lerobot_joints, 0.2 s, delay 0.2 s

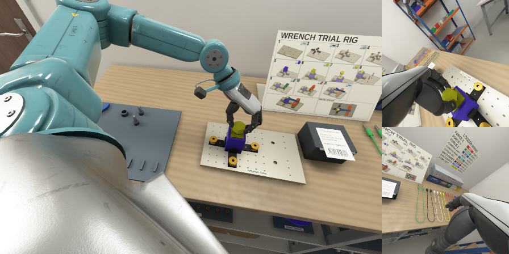R joints 144 50 -124 100 94 -64 47, 537 -279 344, 1 1 -100, 100 0 1, 96, tips 15 -12 123, 21 106 124, 4 106 125. L joints 109 66 -117 114 105 -38 -25, 439 224 122, 1 -2 -100, -45 89 -2, 29, tips 16 -24 124, 24 -68 125, 6 -68 125. Torso joints 347. Base. Head 50 50. Camera 104 59 520, 42 49 -76, 76 -65 0
{"right_j1.pos": 144.4, "right_j2.pos": 50.3, "right_j3.pos": -123.8, "right_j4.pos": 99.7, "right_j5.pos": 93.7, "right_j6.pos": -64.3, "right_j7.pos": 46.6, "right_grip.pos": 100, "right_thumb_x.pos": 15.0, "right_thumb_y.pos": -12.0, "right_thumb_z.pos": 123.1, "right_index_x.pos": 21.2, "right_index_y.pos": 105.6, "right_index_z.pos": 124.2, "right_middle_x.pos": 4.1, "right_middle_y.pos": 106.3, "right_middle_z.pos": 125.3, "left_j1.pos": 109.3, "left_j2.pos": 66.0, "left_j3.pos": -117.2, "left_j4.pos": 114.3, "left_j5.pos": 105.3, "left_j6.pos": -38.3, "left_j7.pos": -25.4, "left_grip.pos": 30, "left_thumb_x.pos": 15.9, "left_thumb_y.pos": -24.1, "left_thumb_z.pos": 124.2, "left_index_x.pos": 24.1, "left_index_y.pos": -67.7, "left_index_z.pos": 125.5, "left_middle_x.pos": 6.2, "left_middle_y.pos": -67.8, "left_middle_z.pos": 124.8, "t1.pos": 347.4, "forward.pos": 0.0, "left.pos": 0.0, "turn_left.pos": 0.0, "pan.pos": 49.7, "tilt.pos": 49.7}

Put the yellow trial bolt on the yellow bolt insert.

{"right_j1.pos": 144.7, "right_j2.pos": 50.3, "right_j3.pos": -123.6, "right_j4.pos": 99.4, "right_j5.pos": 94.0, "right_j6.pos": -64.6, "right_j7.pos": 46.3, "right_grip.pos": 100, "right_thumb_x.pos": 15.0, "right_thumb_y.pos": -12.0, "right_thumb_z.pos": 123.1, "right_index_x.pos": 21.2, "right_index_y.pos": 105.6, "right_index_z.pos": 124.3, "right_middle_x.pos": 4.0, "right_middle_y.pos": 106.3, "right_middle_z.pos": 125.3, "left_j1.pos": 101.5, "left_j2.pos": 56.8, "left_j3.pos": -107.8, "left_j4.pos": 96.9, "left_j5.pos": 129.2, "left_j6.pos": -61.4, "left_j7.pos": -73.6, "left_grip.pos": 14, "left_thumb_x.pos": 17.6, "left_thumb_y.pos": -43.1, "left_thumb_z.pos": 119.2, "left_index_x.pos": 23.1, "left_index_y.pos": -58.8, "left_index_z.pos": 123.4, "left_middle_x.pos": 5.4, "left_middle_y.pos": -60.2, "left_middle_z.pos": 122.2, "t1.pos": 344.9, "forward.pos": 0.0, "left.pos": -0.2, "turn_left.pos": 0.0, "pan.pos": 49.6, "tilt.pos": 49.6}
